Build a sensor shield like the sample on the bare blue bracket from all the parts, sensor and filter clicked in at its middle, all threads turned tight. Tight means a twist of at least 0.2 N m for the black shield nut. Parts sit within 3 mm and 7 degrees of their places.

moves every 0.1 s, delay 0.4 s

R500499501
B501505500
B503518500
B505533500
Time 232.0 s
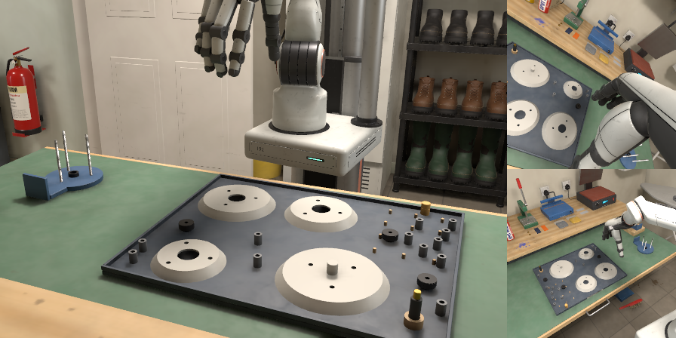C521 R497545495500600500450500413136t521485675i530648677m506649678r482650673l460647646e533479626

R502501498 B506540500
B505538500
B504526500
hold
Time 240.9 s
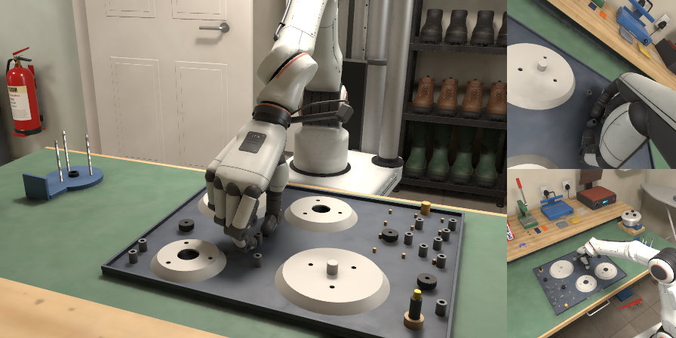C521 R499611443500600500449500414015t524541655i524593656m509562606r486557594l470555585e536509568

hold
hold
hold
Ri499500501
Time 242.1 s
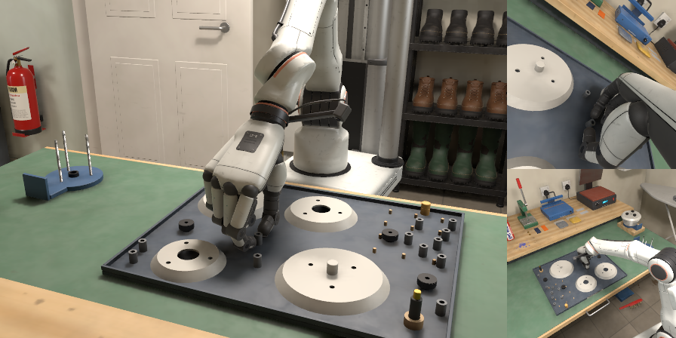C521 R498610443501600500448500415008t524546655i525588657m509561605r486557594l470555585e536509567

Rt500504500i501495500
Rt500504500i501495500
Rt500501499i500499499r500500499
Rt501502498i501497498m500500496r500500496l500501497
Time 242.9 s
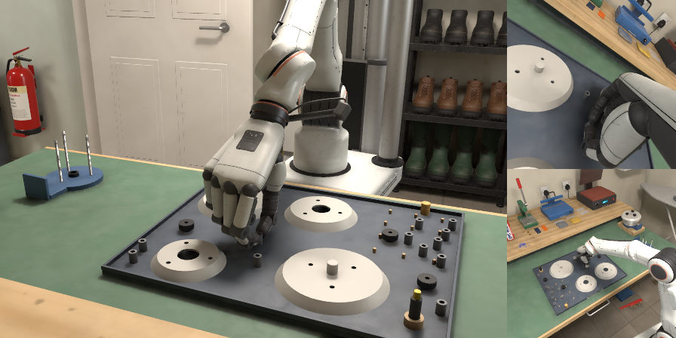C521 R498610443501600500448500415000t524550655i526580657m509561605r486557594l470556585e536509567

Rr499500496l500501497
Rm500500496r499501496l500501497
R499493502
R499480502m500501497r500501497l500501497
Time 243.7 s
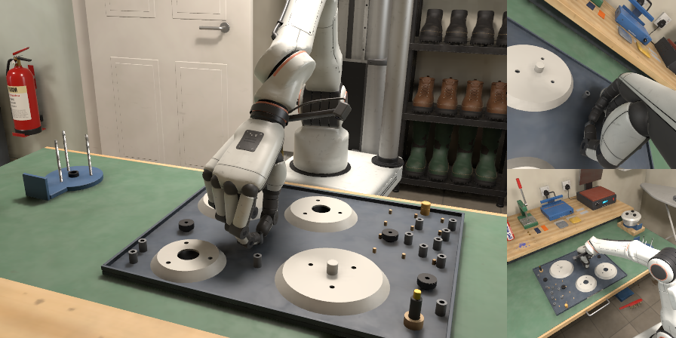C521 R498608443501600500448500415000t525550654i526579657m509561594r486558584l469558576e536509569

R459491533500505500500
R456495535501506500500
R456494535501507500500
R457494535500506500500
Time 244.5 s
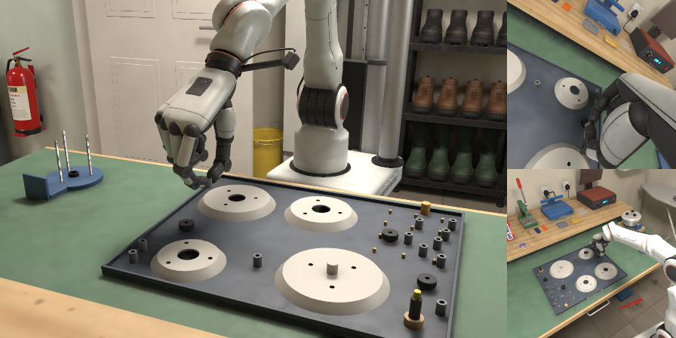C521 R472592463501600500438500422000t524550654i526579657m509563592r486559581l469559574e535505583

R457495535501506501500
R457494535500506501500
R458494534500506501500
R457495535501506500500
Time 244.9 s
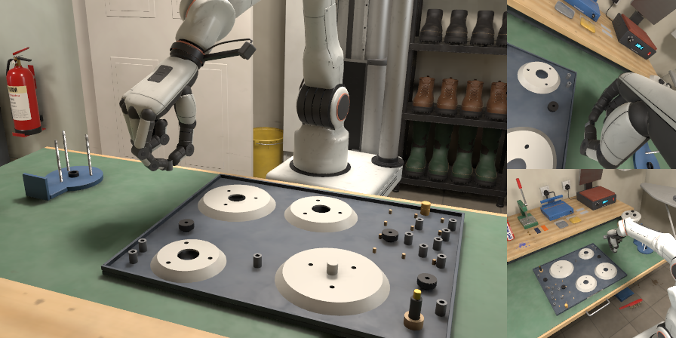C521 R453590478501600500430500428000t524550654i526579657m509563592r486559581l469559574e534505586

R458495534501507500500
R457495535501507501500
R458494535501506501500
R458495534501506501500
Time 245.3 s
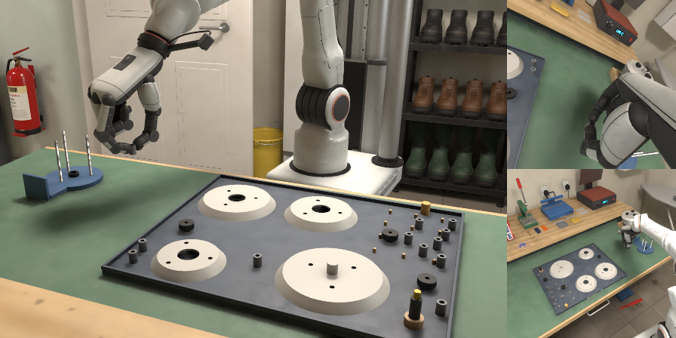C521 R435587492501600499425500434000t524550654i526579657m509563592r486559581l469559574e531505587

R458494533500506501500
R459495533501506501500
R463495531501506501500
R472496523500505501500
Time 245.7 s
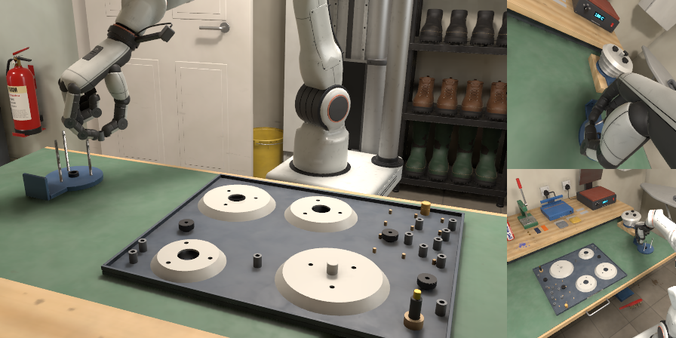C521 R416585508501600500419501442000t524550654i526579657m509563592r486559581l469559574e524506586

R482497515
R492498507
R500499501501501501500
hold
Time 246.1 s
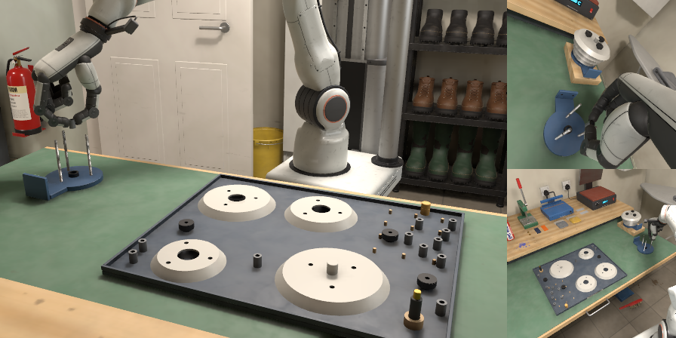C521 R399584521502600500414501449000t524550654i526579657m509563592r486559581l469559574e517509586

hold
hold
hold
hold
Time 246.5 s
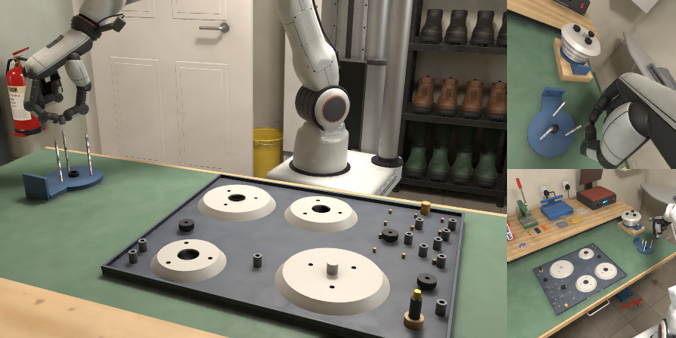C521 R395583524501600500413501451000t524550654i526579657m509563592r486559581l469559574e516509586

hold
R501499500
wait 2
R501500500
R502501499499500501500
R502503498499500502500
R502503497499500502500
R501503497499500502500
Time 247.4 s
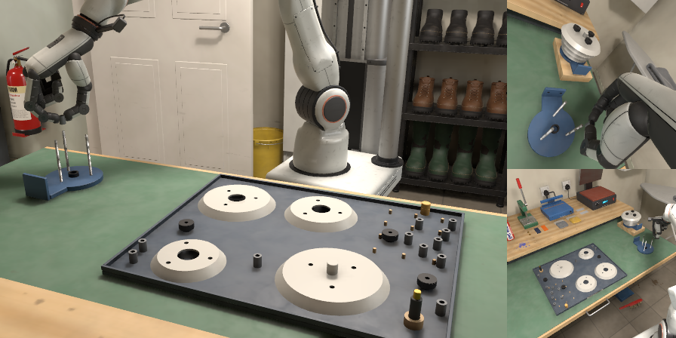C521 R395583523501600500413501451000t524550654i526579657m509563592r486559581l469559574e516509586

R501504499
R501504500
R501504500
R501504500
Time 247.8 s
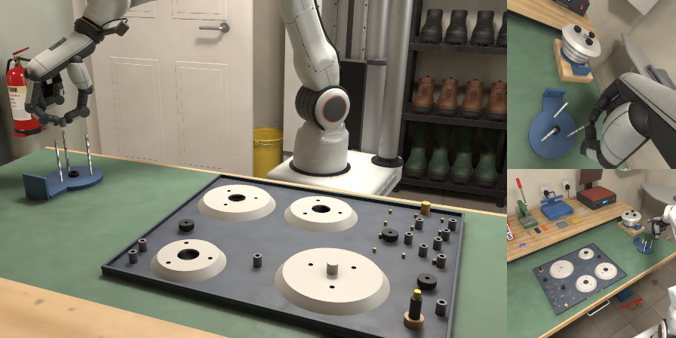C521 R396585522498600499413498451000t524550654i526579657m509563592r486559581l469559574e517508586

R501504501
R500503501
R500501501
R501500501
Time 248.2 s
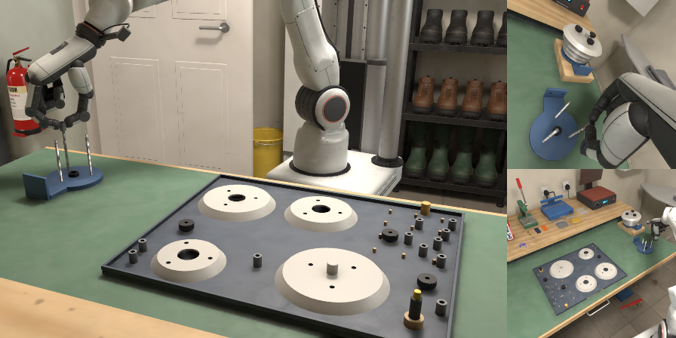C521 R396587522498600499413497451000t524550654i526579657m509563592r486559581l469559574e517508586

Rt502504499
hold
R501500500
R501510500
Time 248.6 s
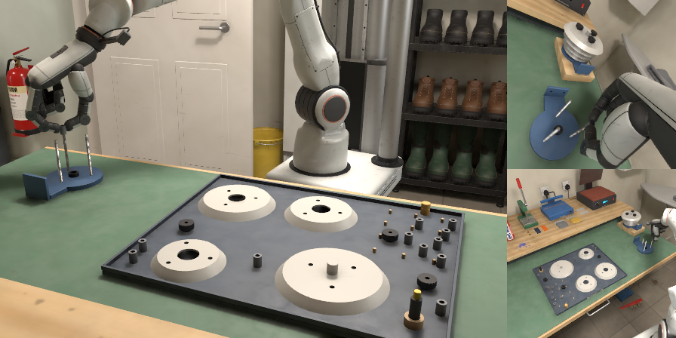C521 R396588522498600499413497451000t524550654i526579657m509563592r486559581l469559574e517509586

R501523500
R500533500
R500537501
R501534501
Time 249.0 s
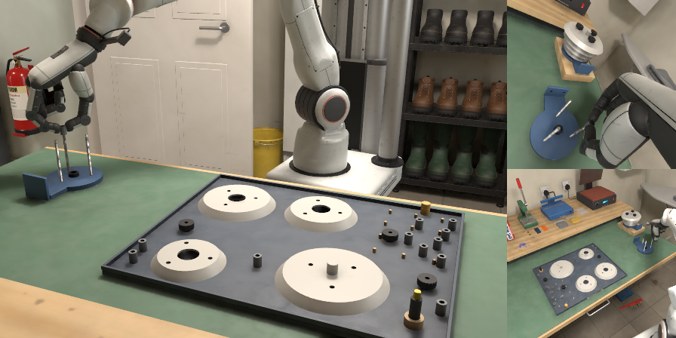C521 R396589522497600499413497451000t525550655i526579657m509563592r486559581l469559574e516509586

R501527501
R501514500
hold
hold
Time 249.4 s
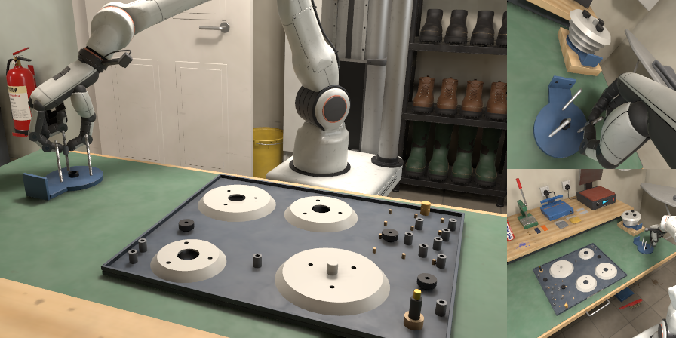C521 R396604522498600499413498451000t525550655i526579657m509563592r486559582l469559574e513510584

R501499501
Rt500503499
Rt500501500i500499500
Rt500499500i500501500
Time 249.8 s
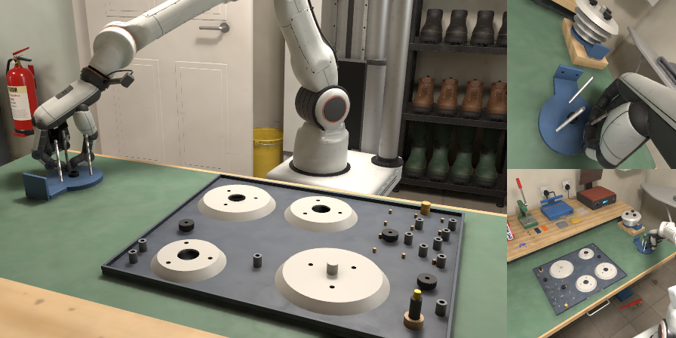C521 R396609522498600499413497451000t525550655i526579657m509563592r486559581l469559574e512510584

Rt500499500
Rt500498500i500502500
Rt500497500i499502500
Rt500494500i499506499m500500501r500500501l500500501
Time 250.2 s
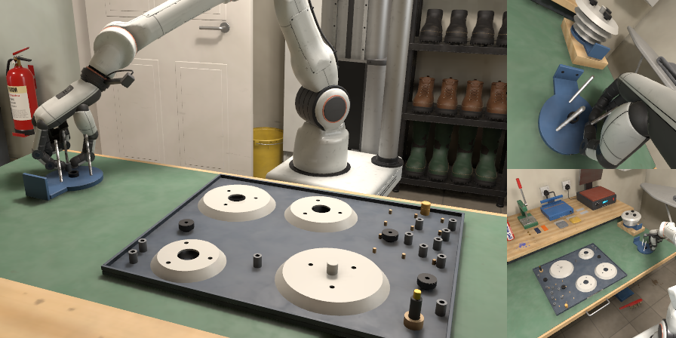C521 R396609522498600499413497451001t525550655i526580657m509563592r486559581l469559574e512510584

Rt500491500i499511499m500497505r500500505l500499502
Rt500494500m500499509r500499506l501496505
Rm500499510r500499504l501497505
Rm500501508r500500503l500499503
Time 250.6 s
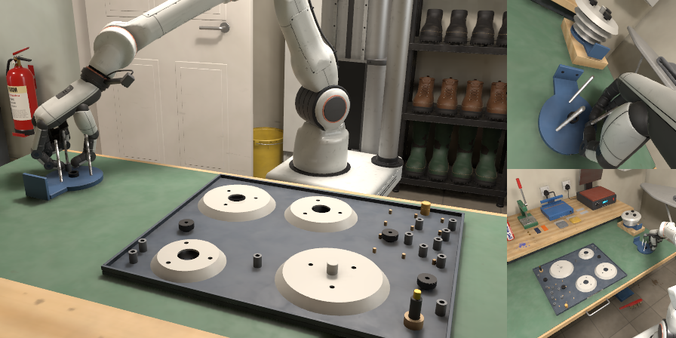C521 R396609522498600499413497451006t525546655i525583657m509563592r486559582l469559574e512510584

Rt500501500r500500503l501500502
Rl501500502
R501498500m500500501r500500503l501500502
R501496500r500500503l500500503
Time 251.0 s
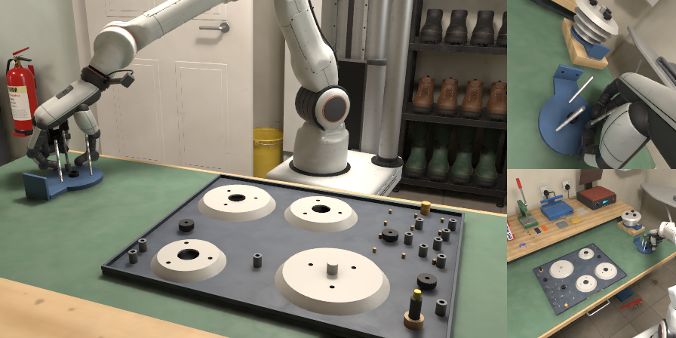C521 R396609522498600499413497451016t525540655i525592656m509561603r486558588l469555579e512510584

R501487501
R501475501r500499502l500500502
R501459501
R501450500r500499501
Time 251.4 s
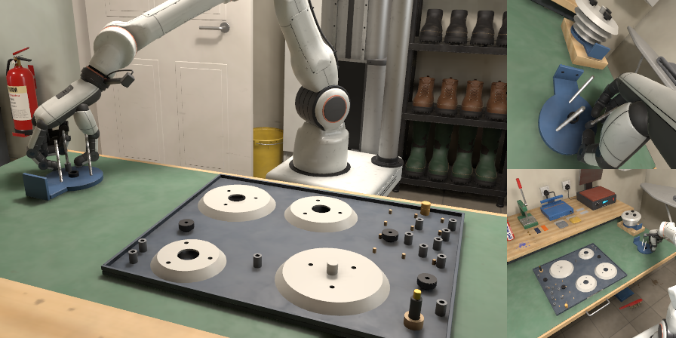C521 R396609522498600499413497451015t525541655i525593656m509562605r486558591l470555582e512510584

R502445498500499500500
R505448493
R515465479500498499500
R525484464501496499500
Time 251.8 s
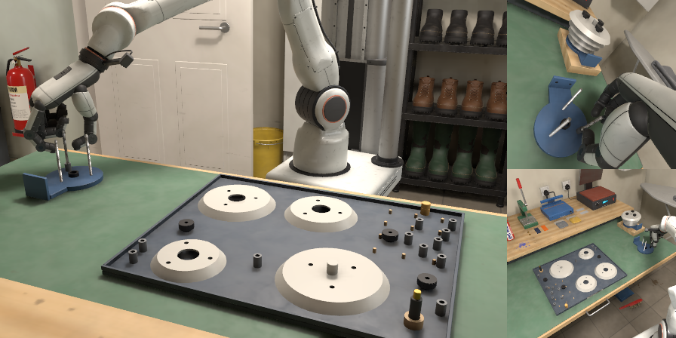C521 R396593522497600498413497451015t525541655i525593656m509562605r486558593l470555584e516509586

R530501455501496499500
R531509454500496500500
R530513456500495499500
R531514456500495499500
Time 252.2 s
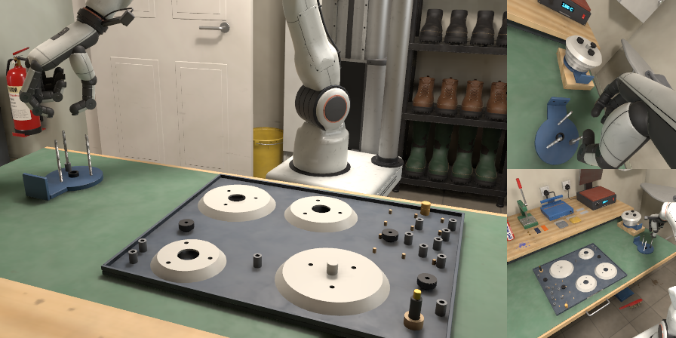C521 R402578513498600499415498448015t525541655i525593656m509562605r486557594l470555584e520508585

R530515457499496499500
R530515456499496500500
R529515457500495500500
R530515457500495499500
